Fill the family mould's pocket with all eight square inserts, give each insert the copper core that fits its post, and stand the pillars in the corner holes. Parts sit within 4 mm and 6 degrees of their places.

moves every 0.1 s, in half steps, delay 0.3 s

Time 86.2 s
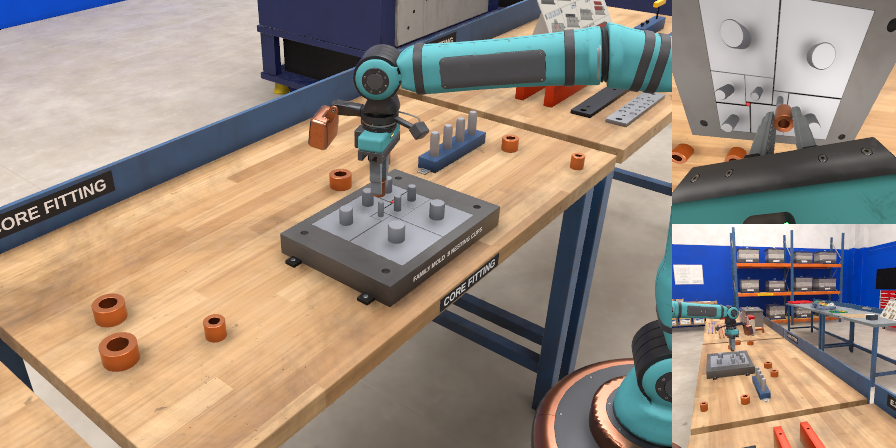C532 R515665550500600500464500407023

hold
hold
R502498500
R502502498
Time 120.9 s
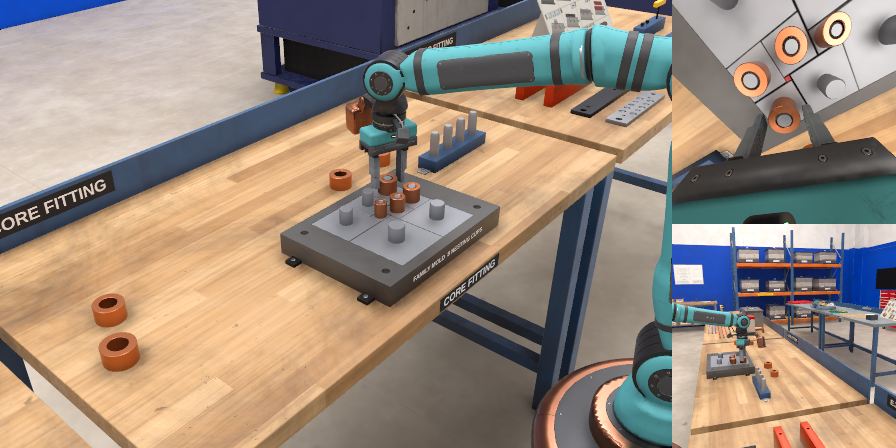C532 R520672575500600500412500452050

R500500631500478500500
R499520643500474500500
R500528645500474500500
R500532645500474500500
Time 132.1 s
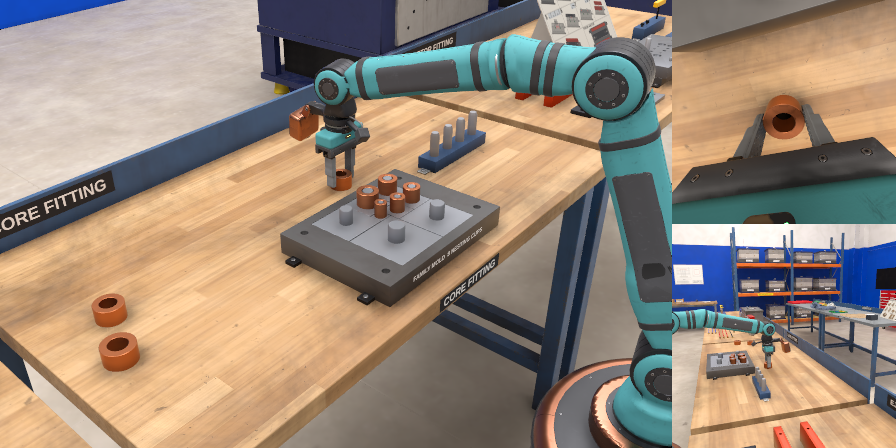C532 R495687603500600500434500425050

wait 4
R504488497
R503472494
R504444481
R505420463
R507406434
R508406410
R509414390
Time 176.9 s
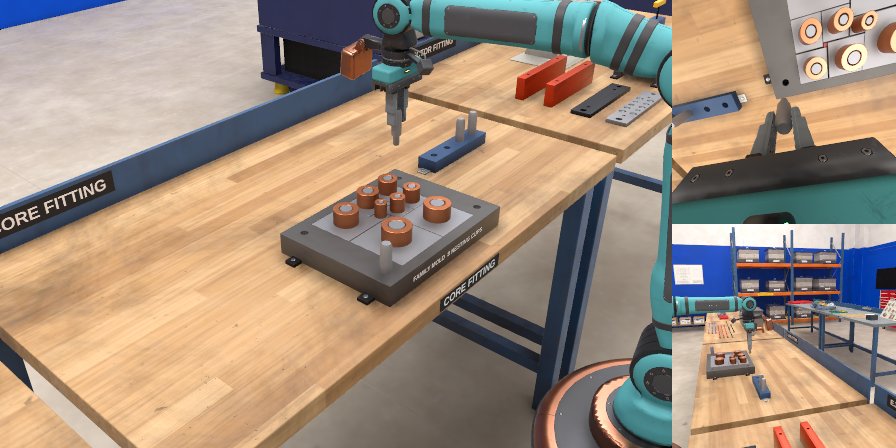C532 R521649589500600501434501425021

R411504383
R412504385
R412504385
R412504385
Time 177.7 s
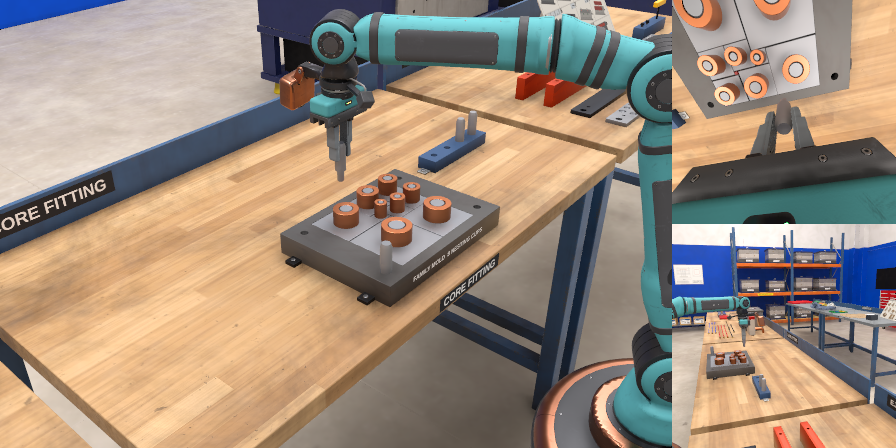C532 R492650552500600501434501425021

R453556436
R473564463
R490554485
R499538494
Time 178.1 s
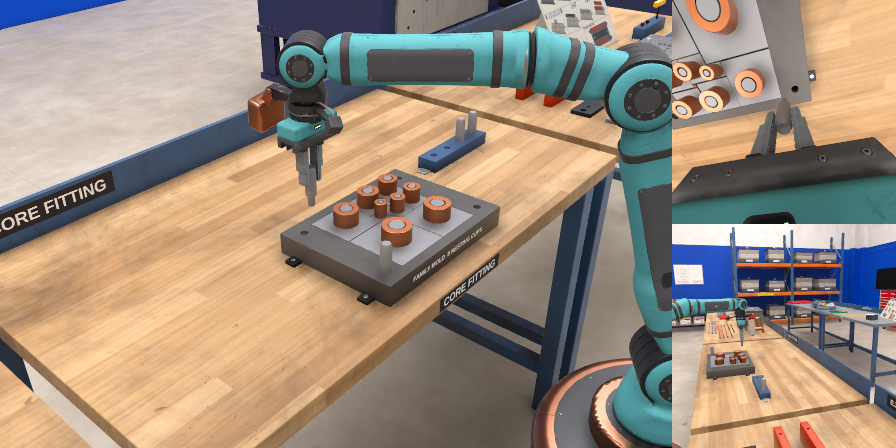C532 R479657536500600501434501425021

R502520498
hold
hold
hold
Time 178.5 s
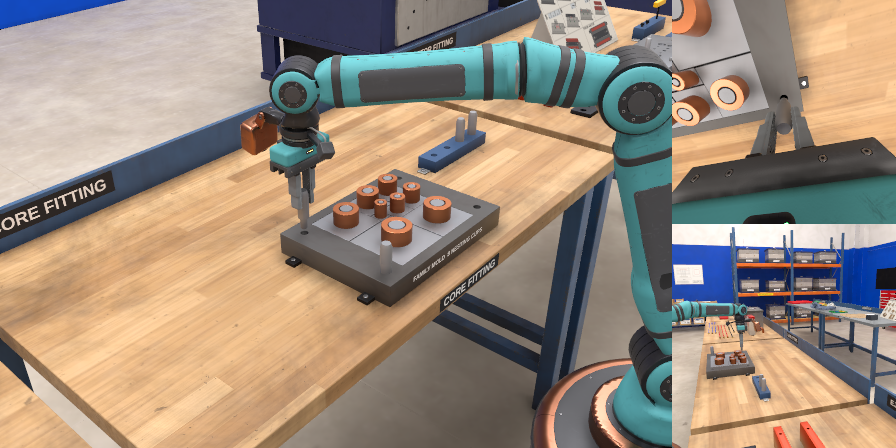C532 R478665535499600501434500425021

hold
R502498500
R502500500
R502504502
R504506501
R504510501
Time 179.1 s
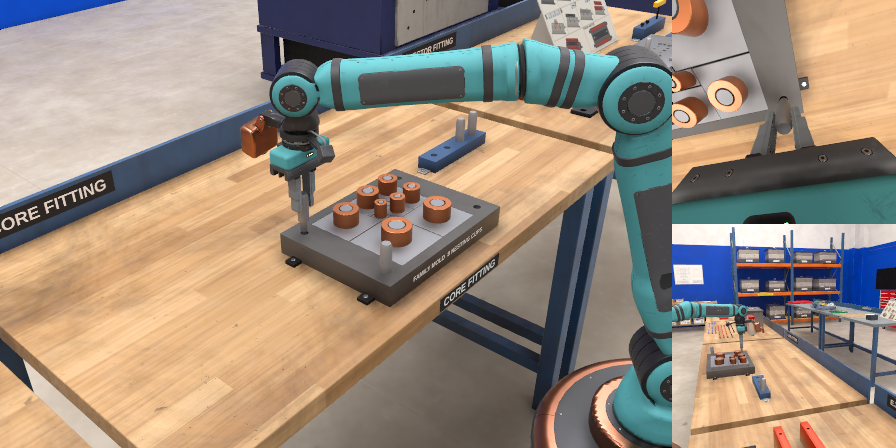C532 R478665534499600501434500425021

R504510499
R502510500
R502510500
R502510500
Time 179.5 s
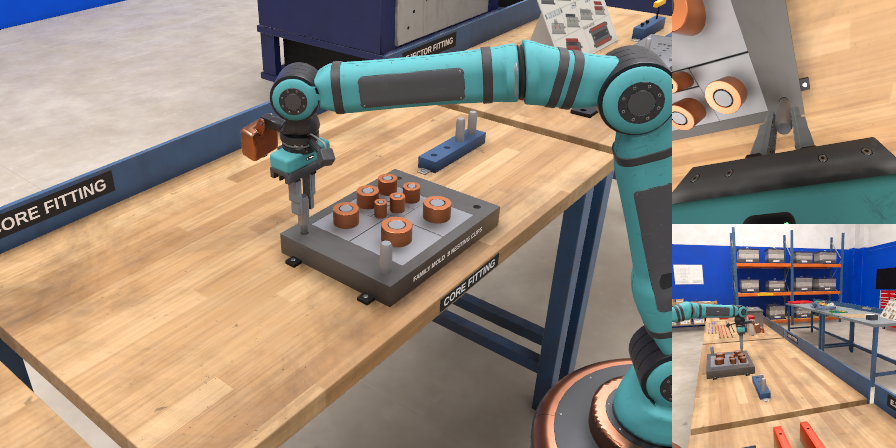C532 R478667535499600501434500425021

R504510499
R504510499
R502510500
R502510500
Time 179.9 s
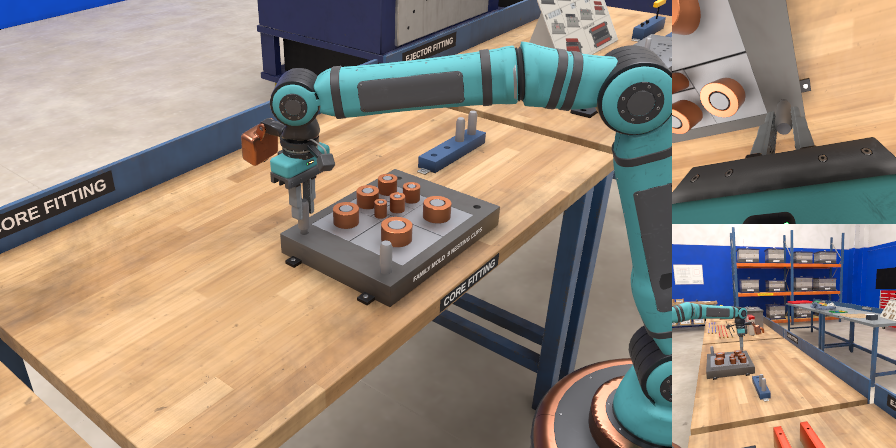C532 R478670535499600501434500425021

R502510502
R502508500
hold
R504500499
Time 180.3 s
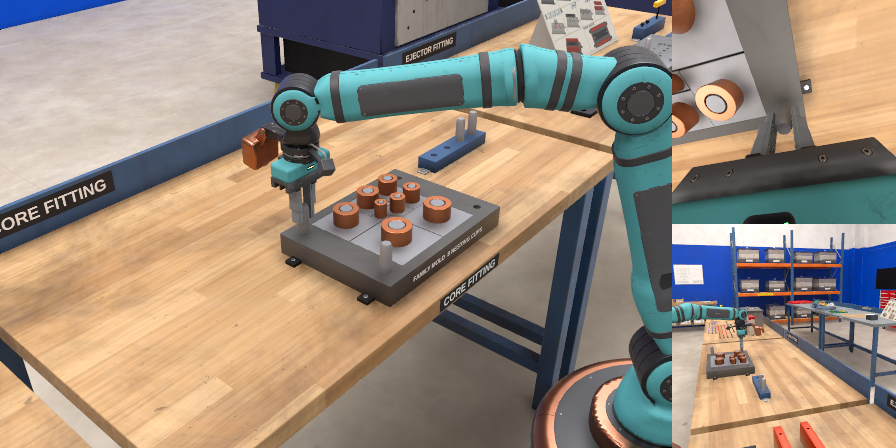C532 R478672535499600501434500425021

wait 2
R502500500498500500511
hold
R502494500
R504480499
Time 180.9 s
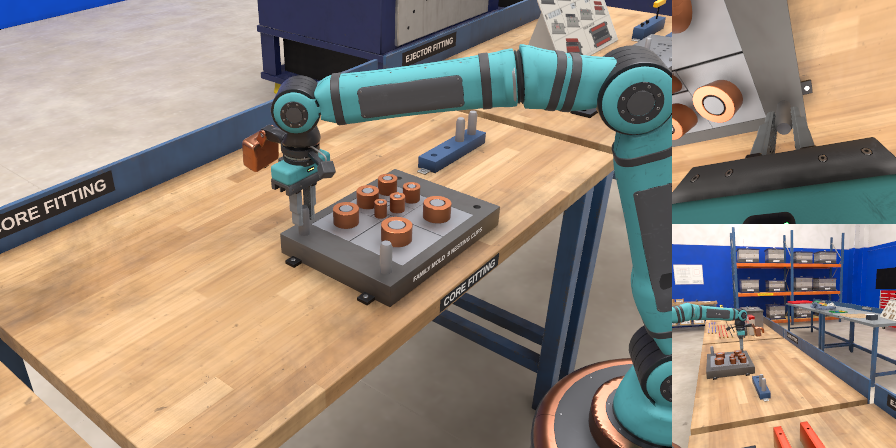C532 R478673535499600501434500425025

R504464501
R505438503
R509418509
R529412532
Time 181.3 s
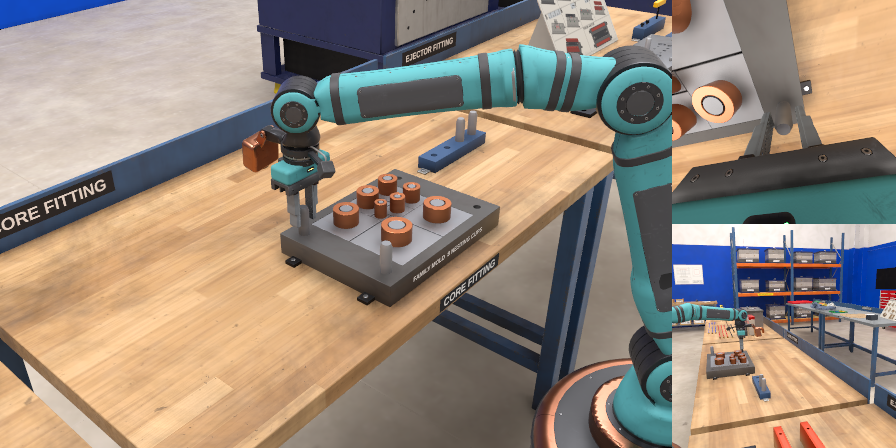C532 R478672534499600500434500425032

R553420561500500500504
R572440587
R584464602
R589484607
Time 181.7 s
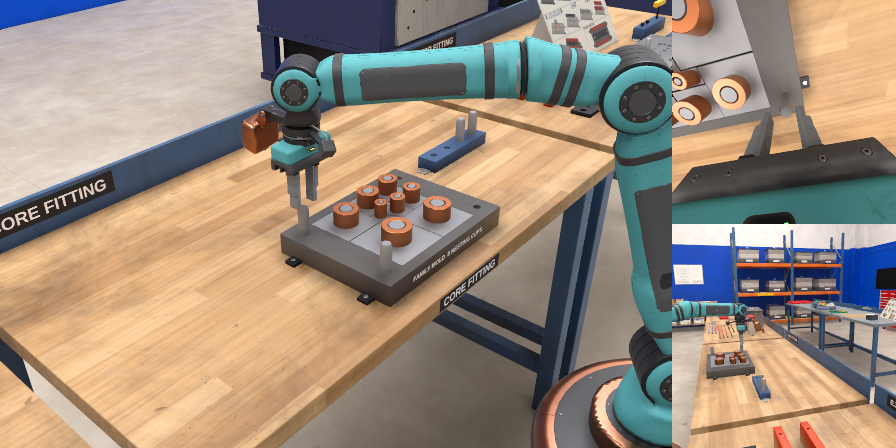C532 R480660537499600500434500425034

R590496611
R592502611
R592506611
R592506611
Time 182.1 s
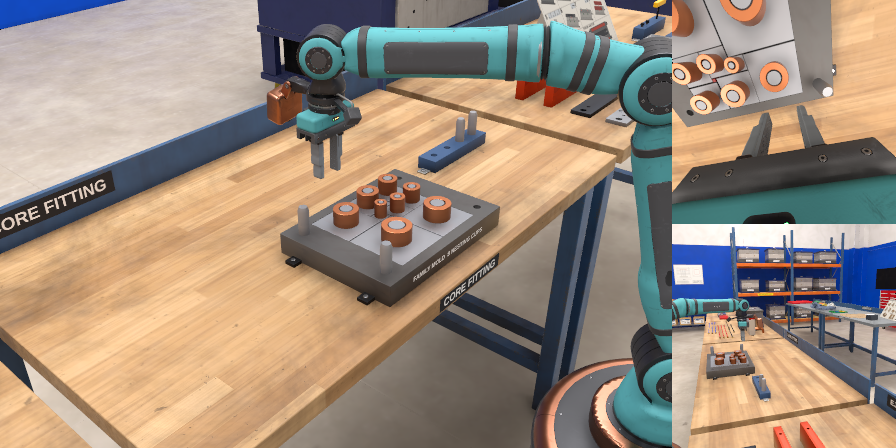C532 R493654553499600500434499425036

R592506611
R592506611
R592506611
R592506611
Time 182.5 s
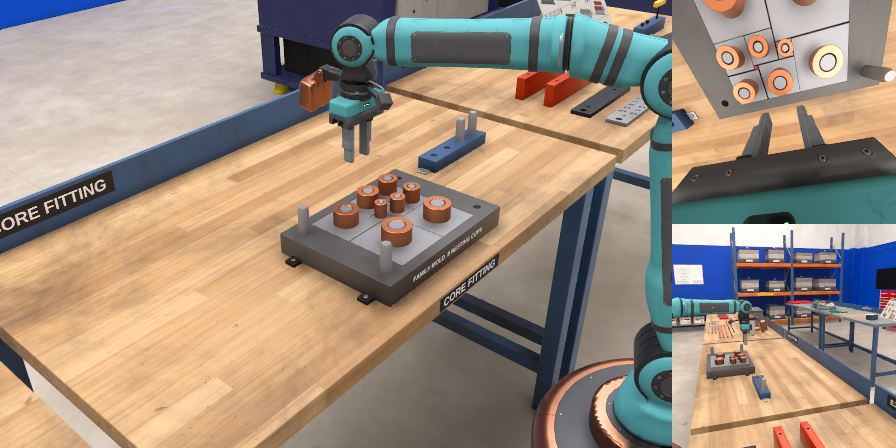C532 R507656571499600500434499425036

R592506611
R592506611
R592508611
R592506611
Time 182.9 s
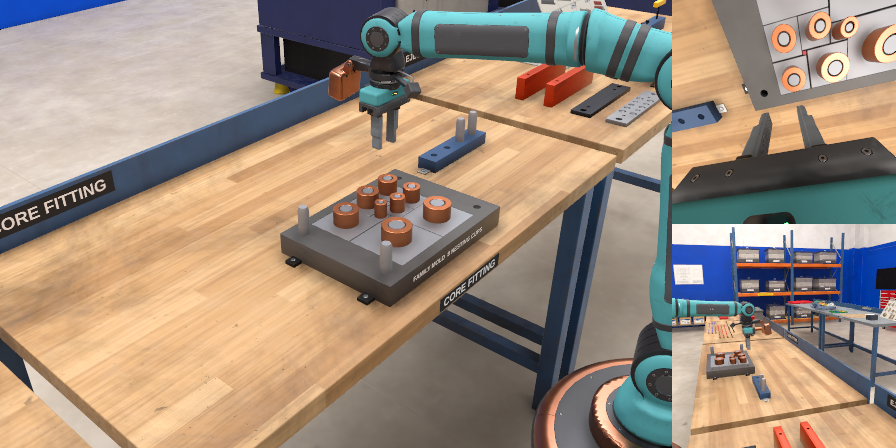C532 R522657589499600500434499425036

R592506611
R592506611
R590506611502500498500
R590506611
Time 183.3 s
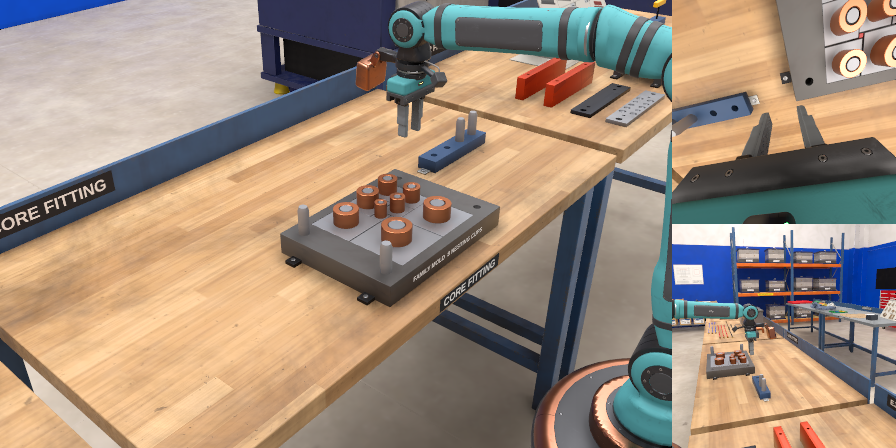C532 R537658607499600500434499425036

R590506611
R589506607
R585508604
R575508591
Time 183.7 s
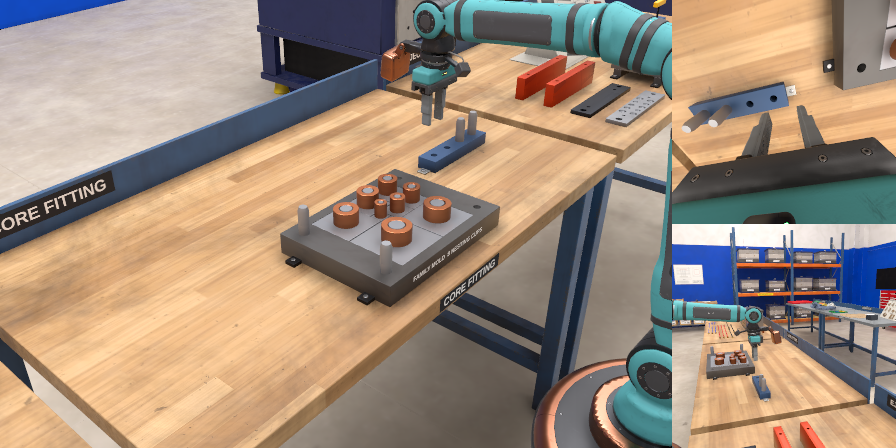C532 R551660625499600500434499425036

R561510575
R541516549
R524520527
R510518511
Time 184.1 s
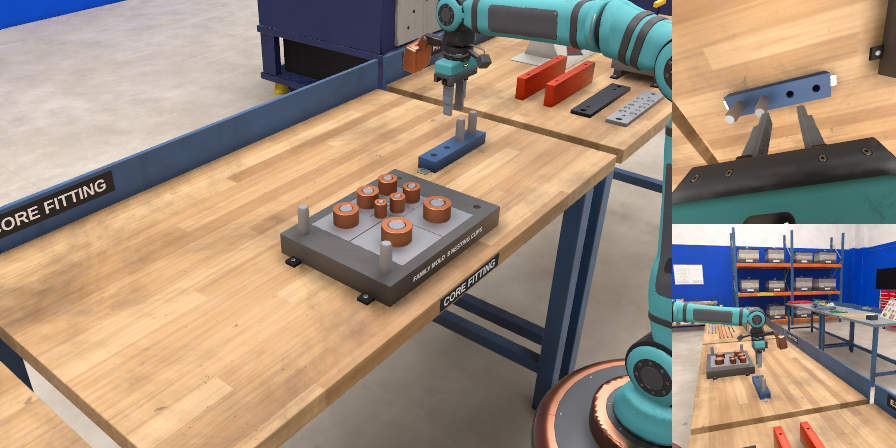C532 R565661642499600500434499425036

hold
hold
R502498498500500500500
hold
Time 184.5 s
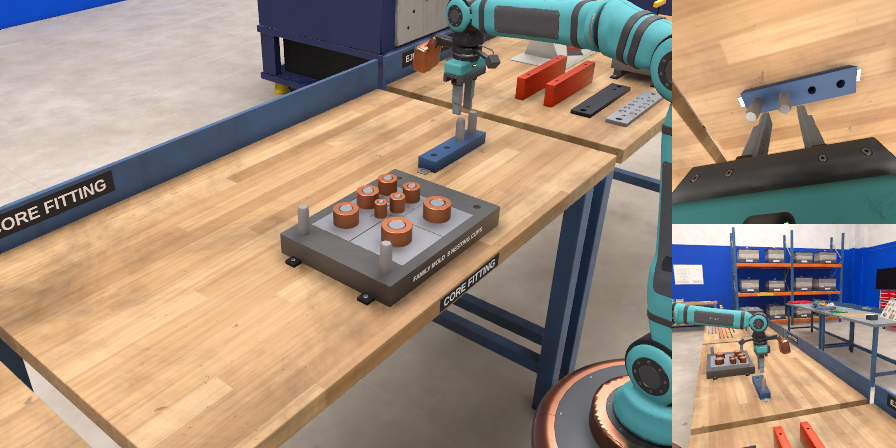C532 R569665647500600500434500425036

hold
R499506496
R497522494
R497542494
R497556496
R500556498
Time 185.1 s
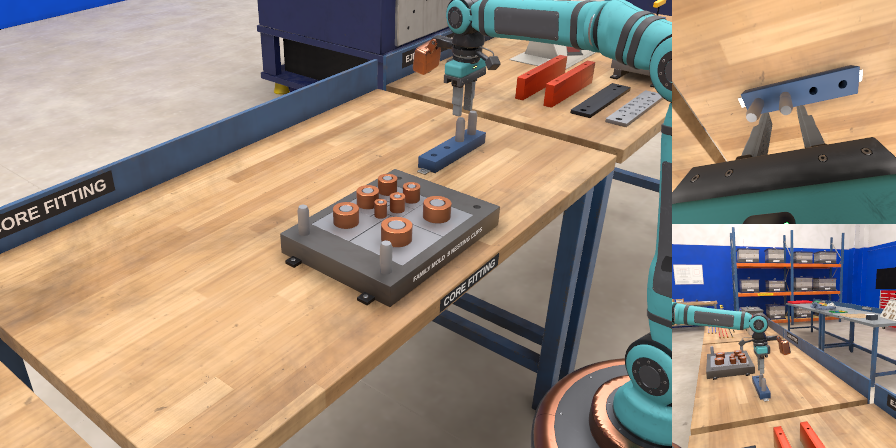C532 R569665647500600500434500425036

R500544498
R502526498500500500464
R500512498
hold
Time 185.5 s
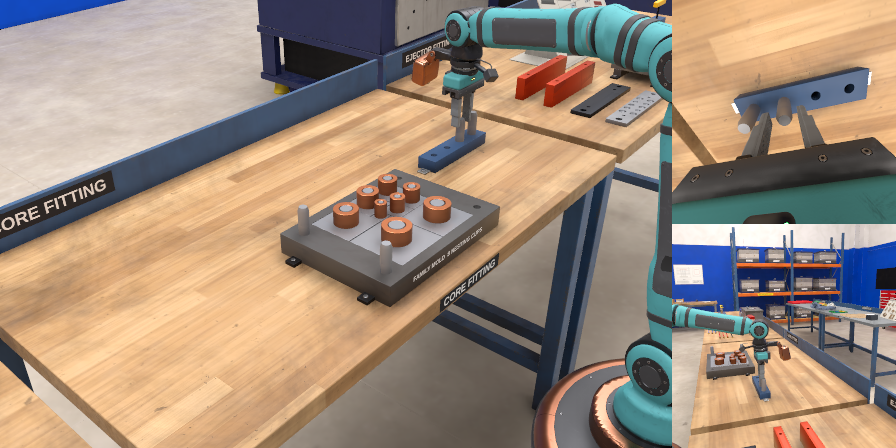C532 R568674647500600500434500425036

hold
hold
hold
R502490498
R502472498
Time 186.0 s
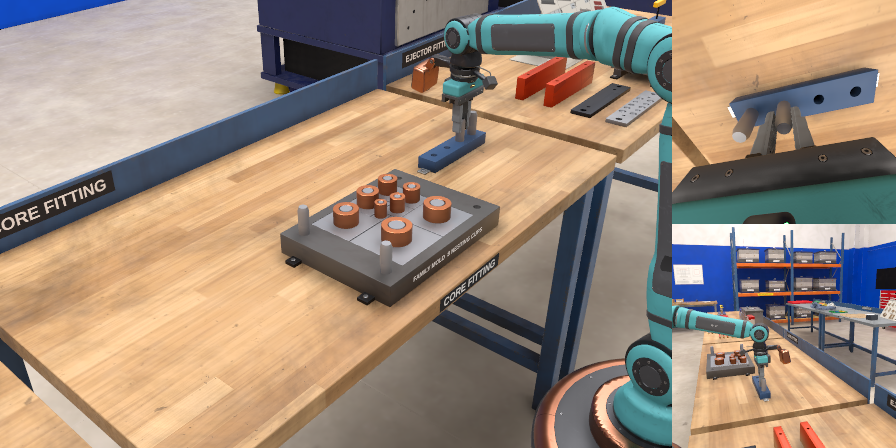C532 R568676647500600500434500425021

R502444498
R501414494
R500388484
R499378466
R497390432
R496416398
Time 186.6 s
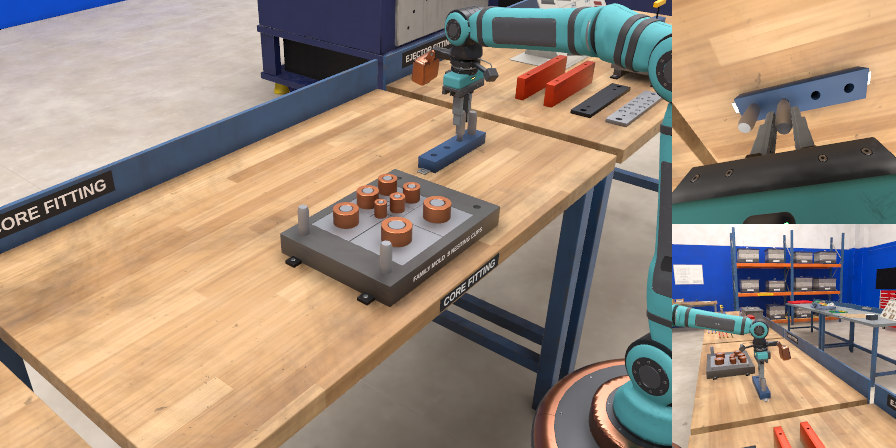C532 R568668647500600500434500425021

R497448371
R497476359
R496498355
R496510353
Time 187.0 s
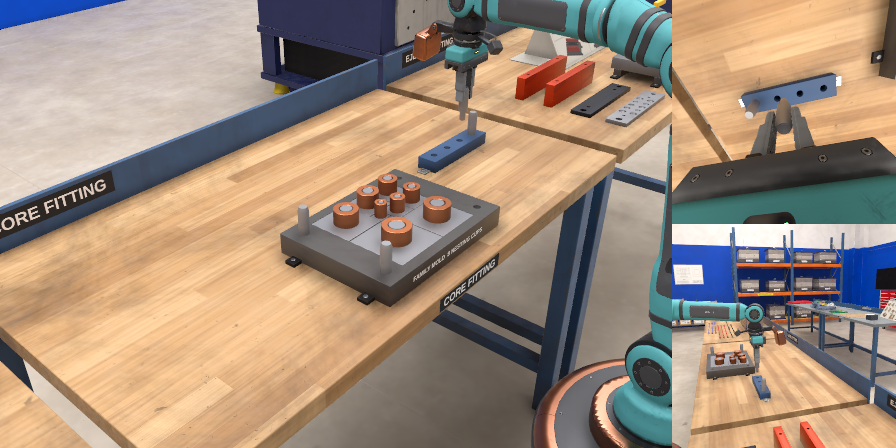C532 R568651635500600500434500425021

R496518353
R496522353
R496526355
R496526355
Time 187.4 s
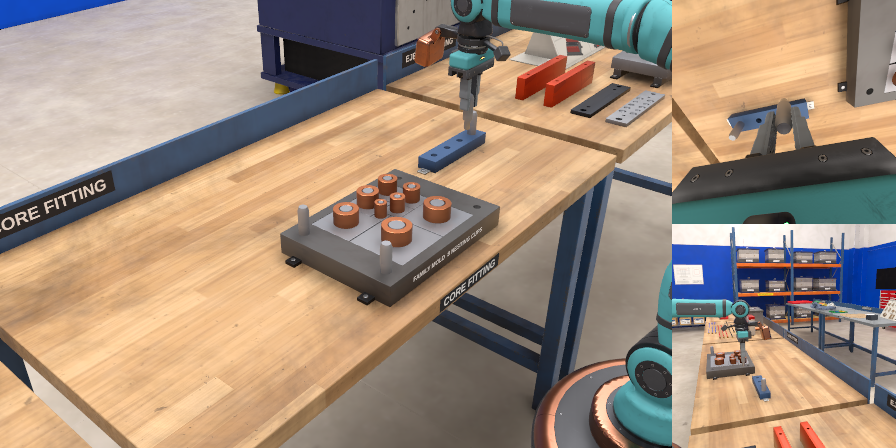C532 R567651612500600500434500425021

R496526355
R496526355
R497526361
R498524369
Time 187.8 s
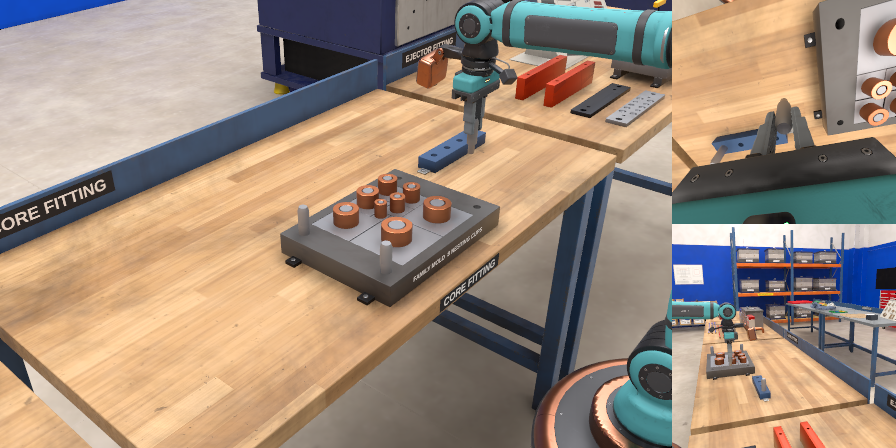C532 R566655589500600500434500425021

R499524387
R500524409
R498524442
R500524470
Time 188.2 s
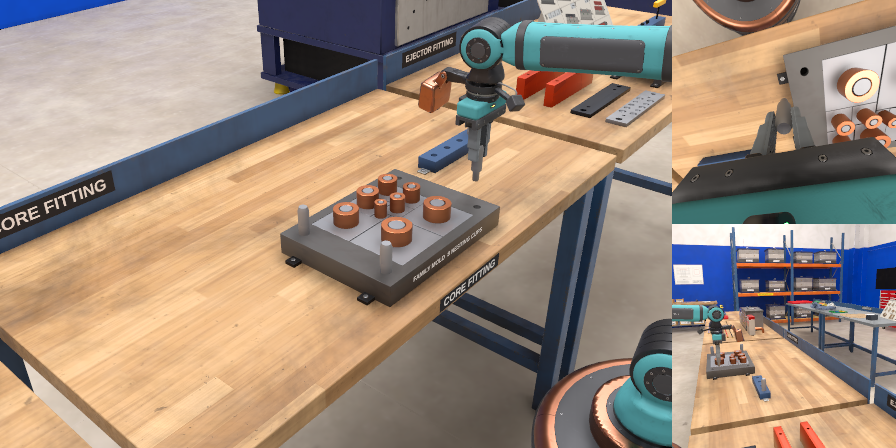C532 R565660567500600501434500425021

hold
R501508496
hold
hold
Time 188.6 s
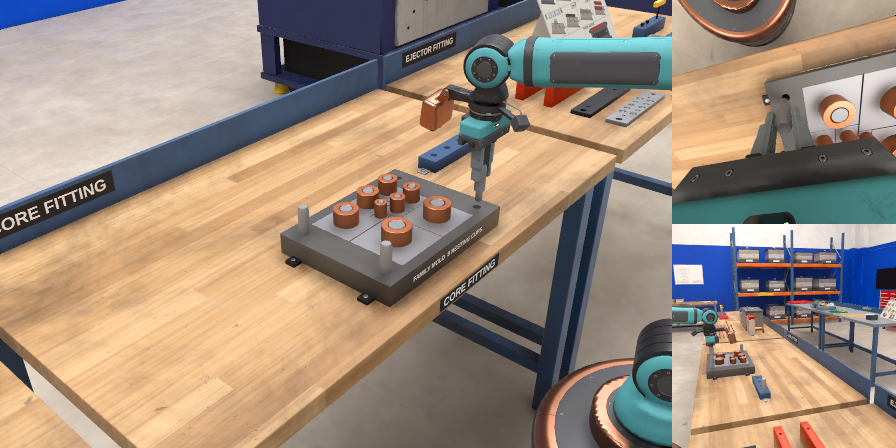C532 R565664557500600500434500425021

hold
hold
hold
hold
R500498498
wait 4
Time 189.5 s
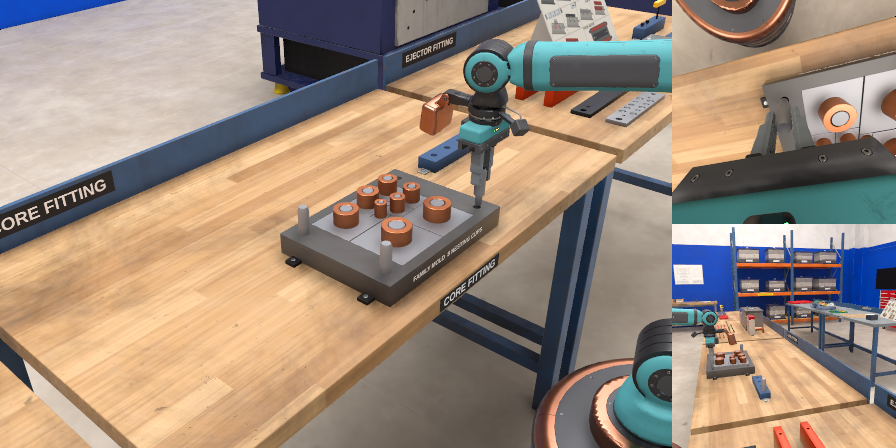C532 R564665557500600500434500425021

R502498500
R500500500
R500506500
R500508500
R502510500
R502510500
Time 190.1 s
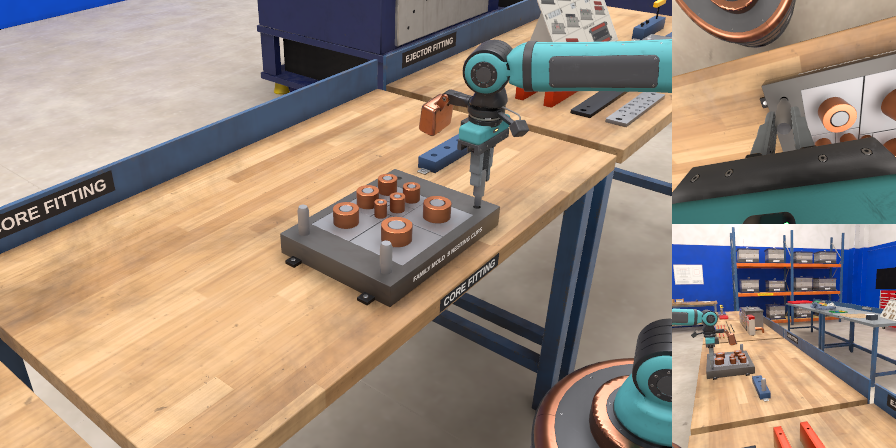C532 R564666557500600500434500425021

R502512500
R502512500
R502512500
R502512498
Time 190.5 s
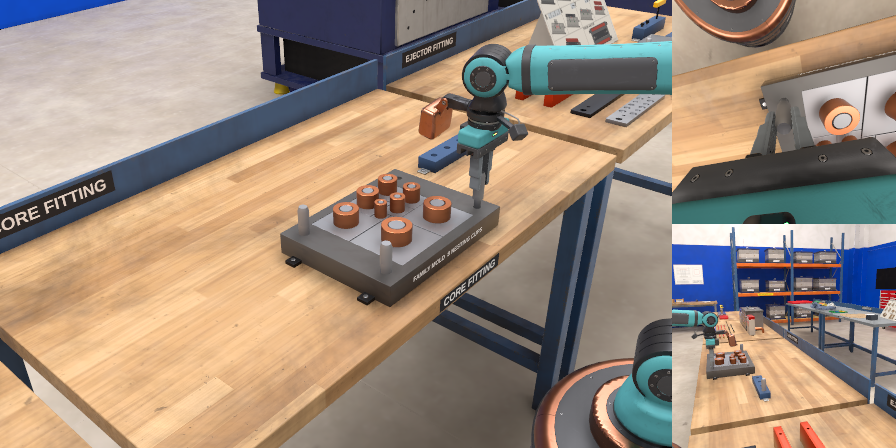C532 R564668557500600500434500425021

R502512498
R502512498
R502512500
R502510500
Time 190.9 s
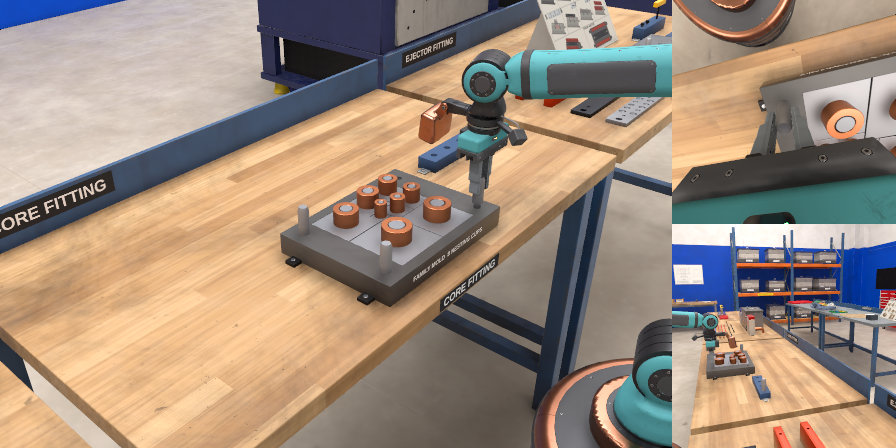C532 R564670557500600500434500425021

R502506500
hold
hold
R502500500500500500511
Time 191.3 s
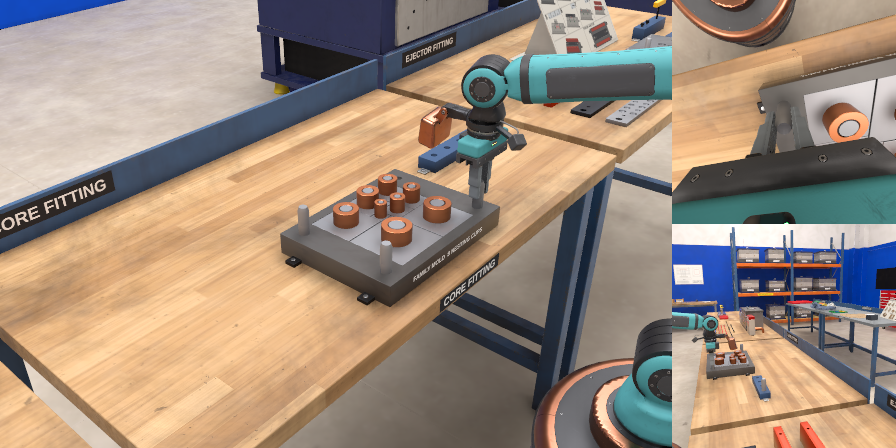C532 R564672557500600500434500425021

hold
R502490500
R502474498
R502450500
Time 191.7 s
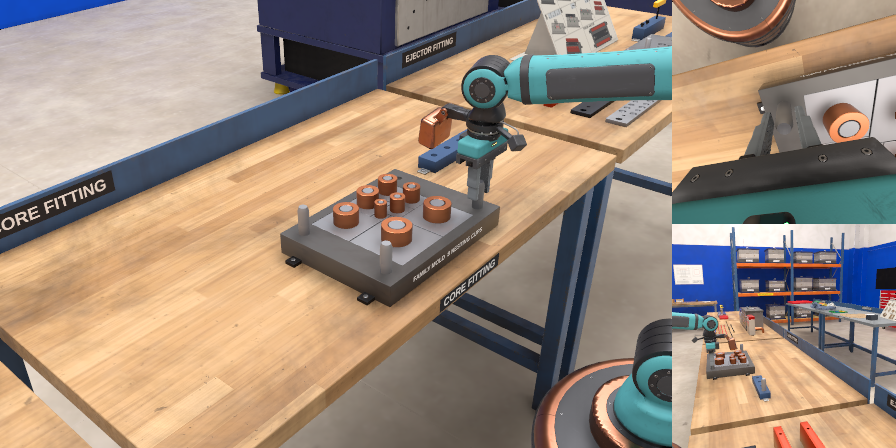C532 R564673557500600500434500425032

R503426504
R506414527
R509416563
R513436599500500500504
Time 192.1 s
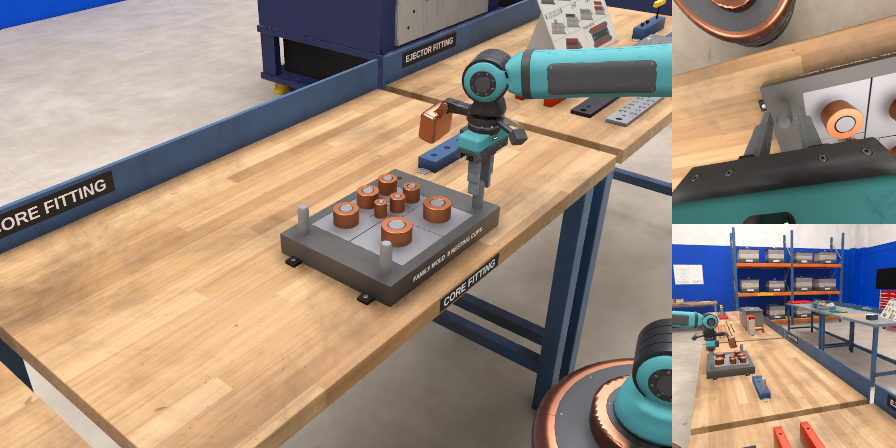C532 R564668557500600500434500425032

R517460625
R521482636
R521498642
R522506644
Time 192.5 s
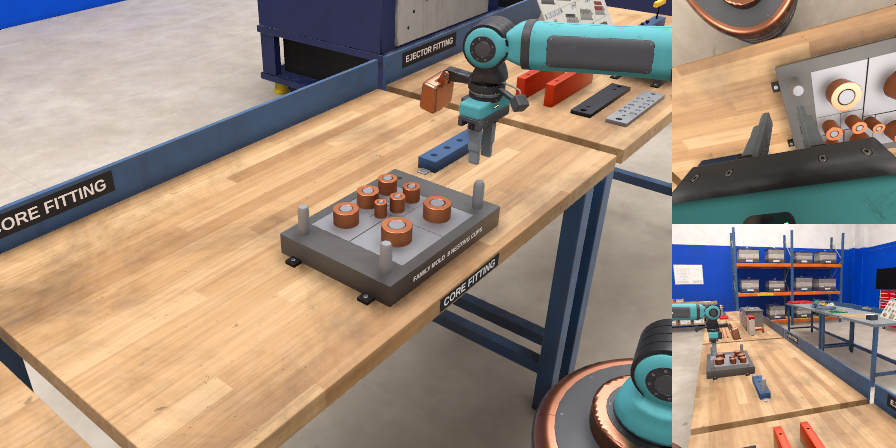C532 R566655570500600499434499425036

R520510645
R520512645
R520514645
R522514644
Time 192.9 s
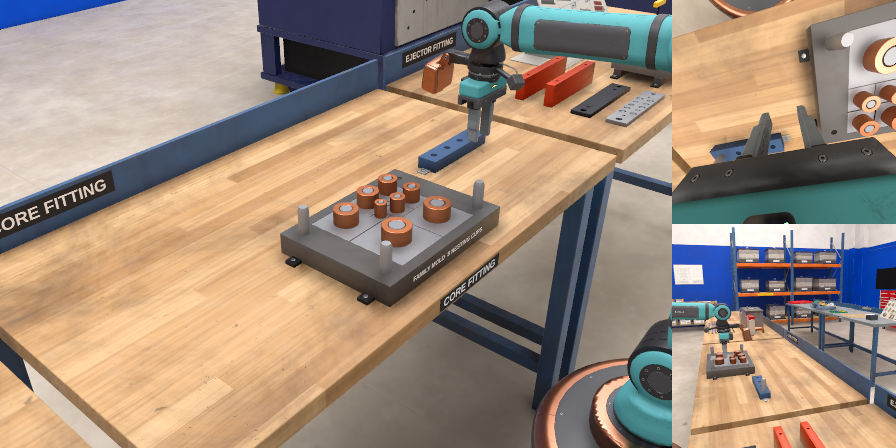C532 R569655594500600499434499425036

R522514644
R522512644
R520512645
R519512643
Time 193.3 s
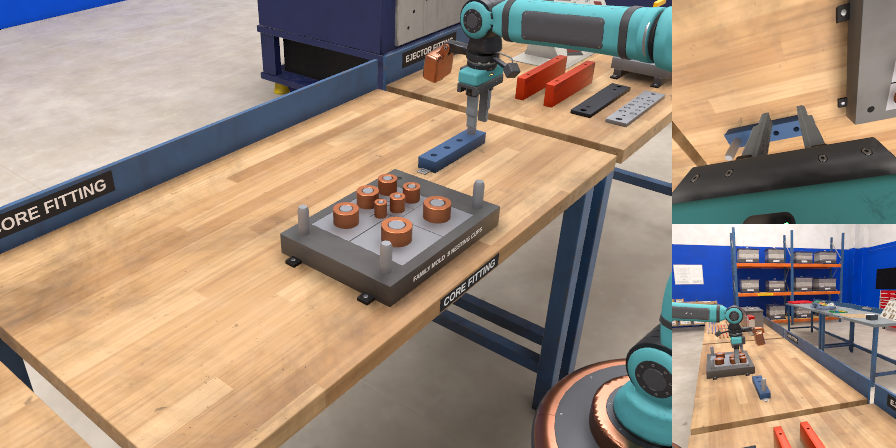C532 R572658617500600499434499425036

R519512639
R517514627
R515514609
R511516581
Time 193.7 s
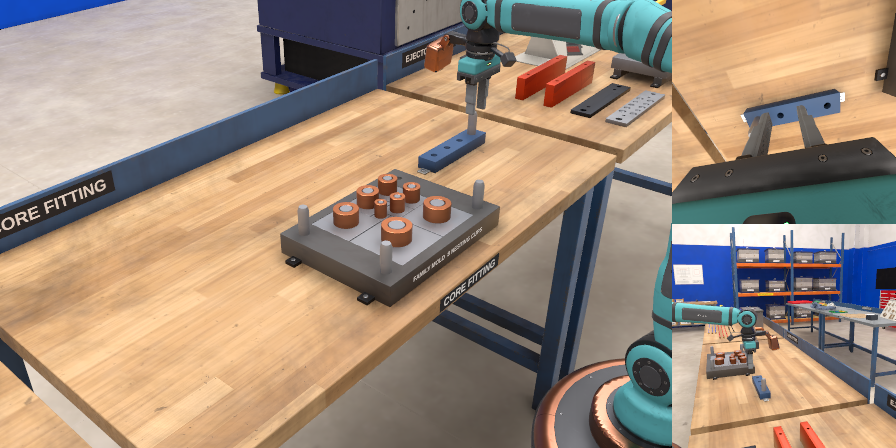C532 R575660641500600499434499425036

R509520549
R505520524
hold
hold
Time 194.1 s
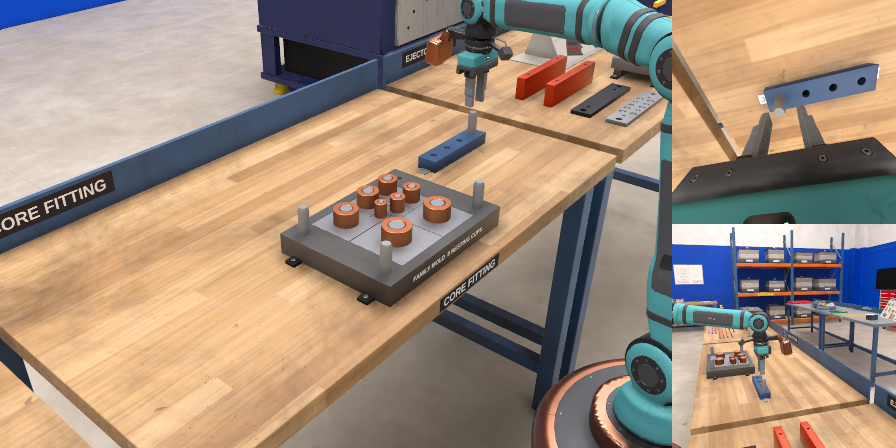C532 R577663656500600499434499425036

hold
hold
R499500496
R497516496
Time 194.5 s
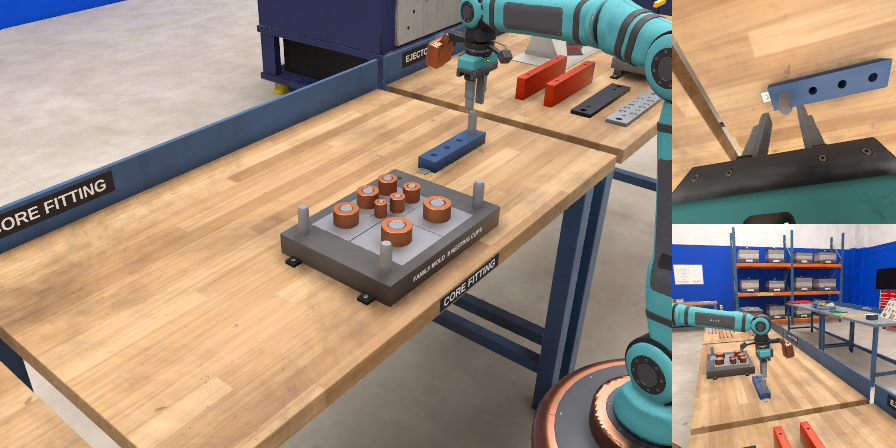C532 R577665657500600500434500425036

R497532494
R497550496
R499558496
R500552498
R500536498500500500464
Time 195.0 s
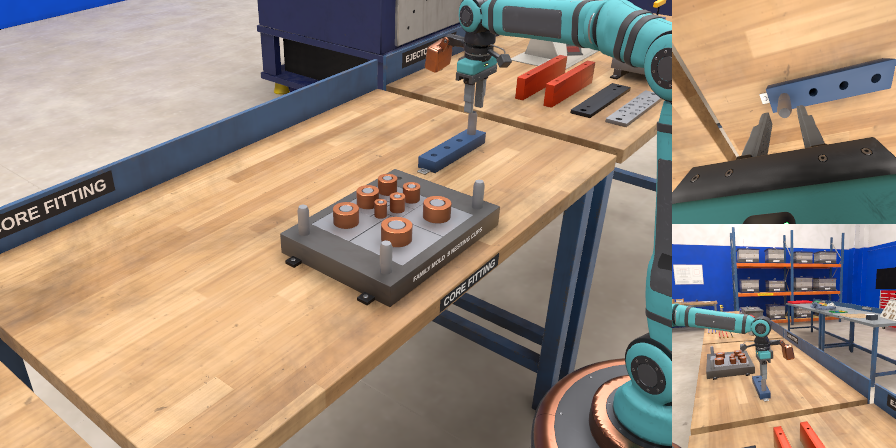C532 R577669657500600500434500425036

R500518498
hold
hold
hold
